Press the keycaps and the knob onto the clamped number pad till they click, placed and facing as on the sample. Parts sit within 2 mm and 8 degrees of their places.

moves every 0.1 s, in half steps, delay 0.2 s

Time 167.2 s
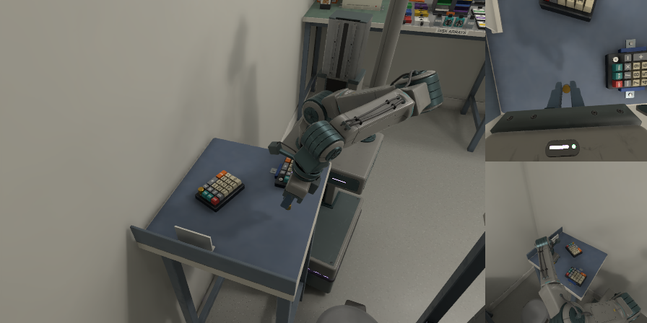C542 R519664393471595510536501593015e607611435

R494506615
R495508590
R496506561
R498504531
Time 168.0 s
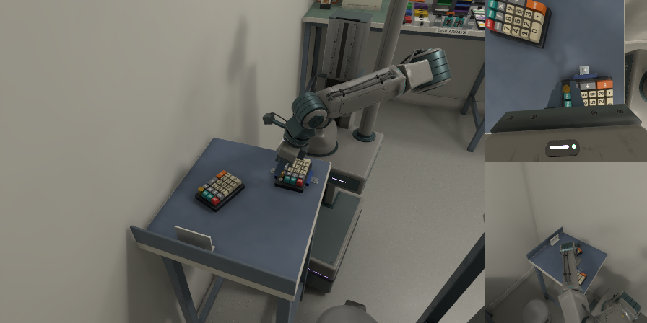C542 R517665423471595511536500593015e615603449

R501520498
R501524498
R500520500
R500518500
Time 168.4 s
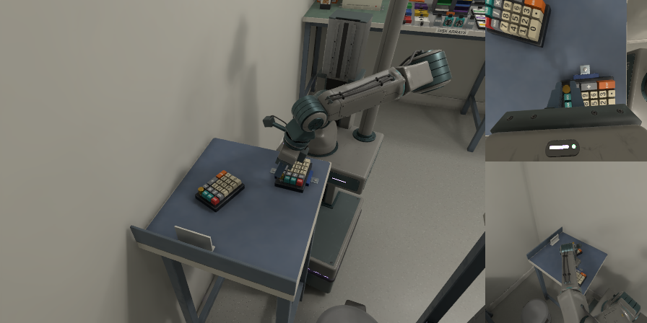C542 R517668423471595511536500593015e615603449

R500520500
R498520499
R498516499
R498506499
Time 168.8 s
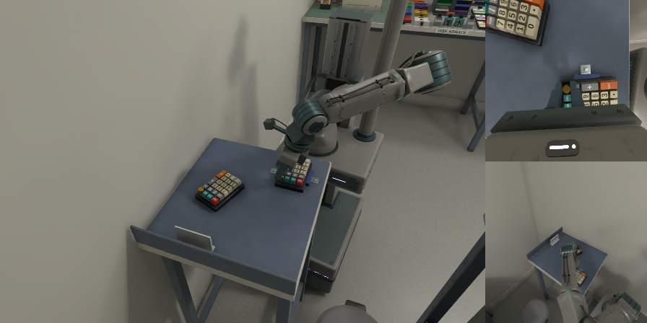C542 R518670423471595511536500593015e615604448

R498494499
R498492499
hold
hold
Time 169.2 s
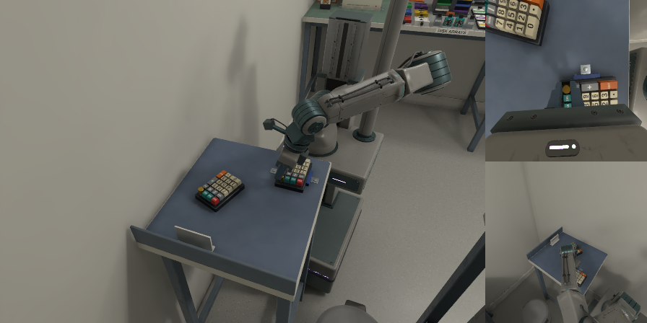C542 R518670423471595511536500593015e615604448

R498492499500500500510
R498492499500500500505
hold
hold
hold
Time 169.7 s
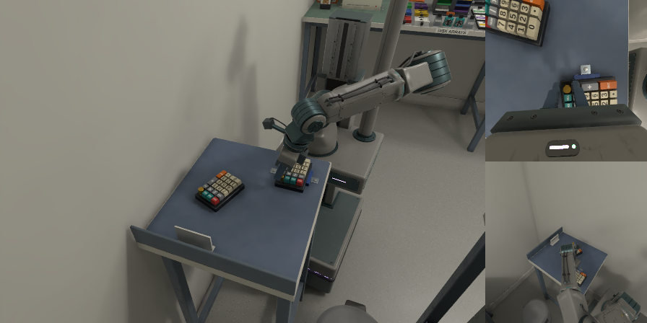C542 R517669423472595511536500593020e615603448

hold
R500454500e502496508
R506410501500500500540
R540400515499500497540
R576420529499500495540
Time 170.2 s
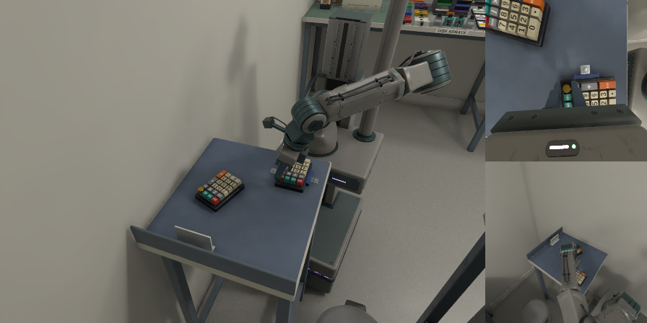C542 R517666423471595511536500593020e615603449

R597444537497500493511
R593468535499500495500
R559486522500502496500
R524496507
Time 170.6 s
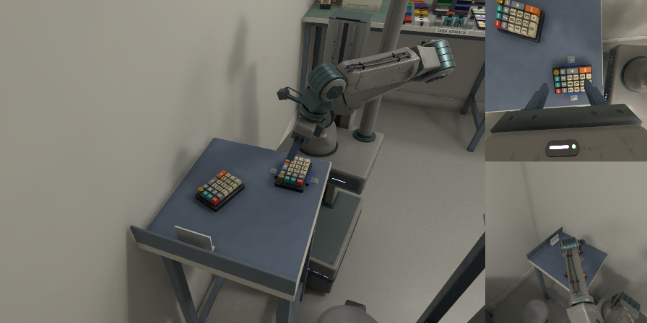C542 R530648428474596509536500593070e623602461

hold
hold
hold
R499500502
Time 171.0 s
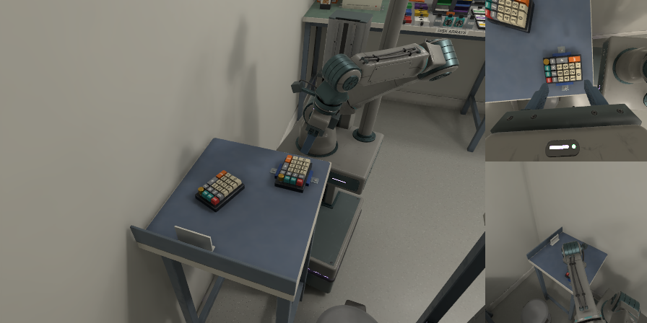C542 R538647430476597510536500593070e628604466

hold
hold
hold
hold
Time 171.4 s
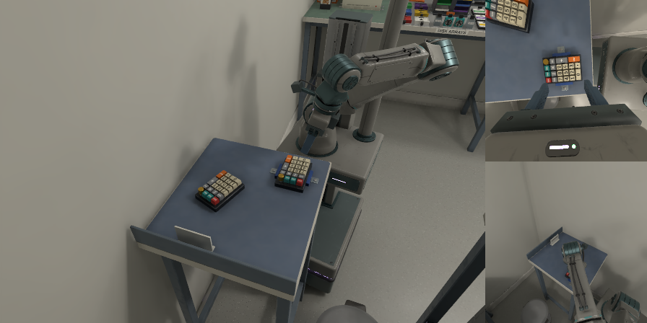C542 R538647431476597510536500593070e628603466

hold
hold
hold
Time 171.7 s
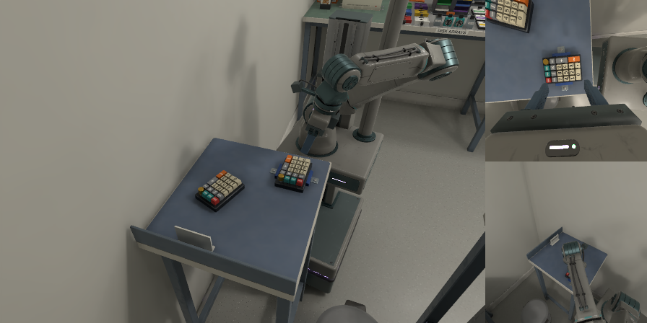C542 R538647431476597510536500593070e628603466

hold
hold
hold
hold
hold
R500500500
done
